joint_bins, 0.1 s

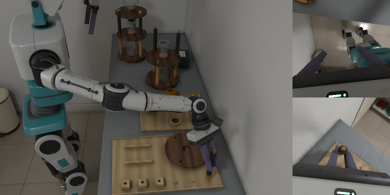R joints 90 49 -110 44 -106 67 -103, 595 -636 106, 14 -48 -87, -96 -28 0, 21. L joints 128 58 -97 116 -46 111 -115, 284 250 344, -26 0 -97, 0 -100 0, 128. Torso joints 400. Base. Camera 138 -1186 984, 25 74 -63, 95 -31 0

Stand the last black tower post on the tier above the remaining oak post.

134 133 127 148 124 132 131 26 128 128 128 128 128 128 128 255 128 128 128 128
